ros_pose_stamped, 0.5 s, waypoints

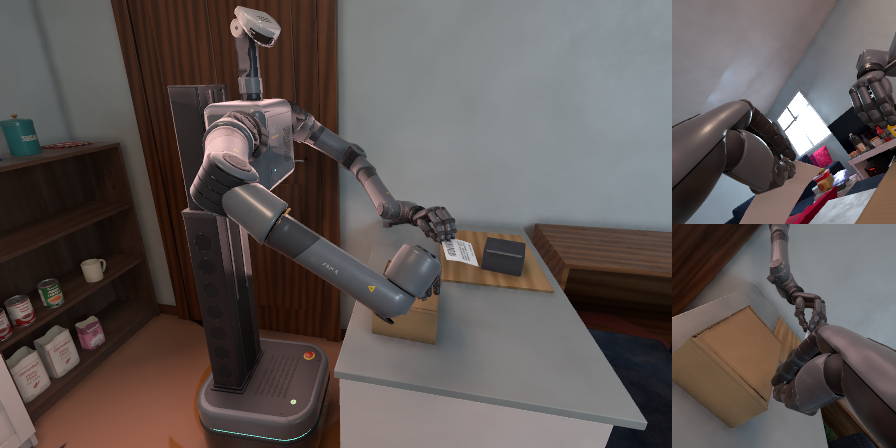R 543 -333 157, 24 31 -92, 4 94 33, 0, tips 16 41 123, 24 52 125, 6 51 125, -13 51 121. L 605 -102 190, 45 -75 -48, -25 41 -88, 0, tips 17 -40 122, 24 -54 124, 6 -53 124, -13 -51 120. Base. Camera 476 -1034 597, -16 91 -37, 99 17 -1
right_pose: {position: {x: 0.5431, y: -0.3331, z: 0.1566}, orientation: {x: 0.041, y: 0.979, z: 0.163, w: 0.114}}
right_gripper: {position: 0.0000}
right_thumb: {thumb_x: 0.0160, thumb_y: 0.0412, thumb_z: 0.1226}
right_index: {index_x: 0.0239, index_y: 0.0520, index_z: 0.1250}
right_middle: {middle_x: 0.0056, middle_y: 0.0511, middle_z: 0.1249}
right_ring: {ring_x: -0.0130, ring_y: 0.0513, ring_z: 0.1207}
left_pose: {position: {x: 0.6047, y: -0.1020, z: 0.1902}, orientation: {x: -0.231, y: 0.828, z: -0.493, w: 0.134}}
left_gripper: {position: 0.0000}
left_thumb: {thumb_x: 0.0170, thumb_y: -0.0401, thumb_z: 0.1221}
left_index: {index_x: 0.0241, index_y: -0.0536, index_z: 0.1238}
left_middle: {middle_x: 0.0056, middle_y: -0.0525, middle_z: 0.1237}
left_ring: {ring_x: -0.0129, ring_y: -0.0505, ring_z: 0.1200}
base: {forward: 0.0000, left: 0.0000, turn_left: 0.000}

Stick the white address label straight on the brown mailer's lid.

right_pose: {position: {x: 0.5434, y: -0.3333, z: 0.1565}, orientation: {x: 0.041, y: 0.979, z: 0.163, w: 0.114}}
right_thumb: {thumb_x: 0.0165, thumb_y: 0.0429, thumb_z: 0.1217}
right_index: {index_x: 0.0239, index_y: 0.0493, index_z: 0.1245}
right_middle: {middle_x: 0.0056, middle_y: 0.0494, middle_z: 0.1245}
right_ring: {ring_x: -0.0134, ring_y: 0.0517, ring_z: 0.1204}
left_pose: {position: {x: 0.5159, y: -0.1793, z: 0.1770}, orientation: {x: -0.007, y: 0.837, z: -0.546, w: 0.034}}
left_thumb: {thumb_x: 0.0180, thumb_y: -0.0469, thumb_z: 0.1199}
left_index: {index_x: 0.0241, index_y: -0.0479, index_z: 0.1217}
left_middle: {middle_x: 0.0056, middle_y: -0.0515, middle_z: 0.1229}
left_ring: {ring_x: -0.0131, ring_y: -0.0490, ring_z: 0.1194}
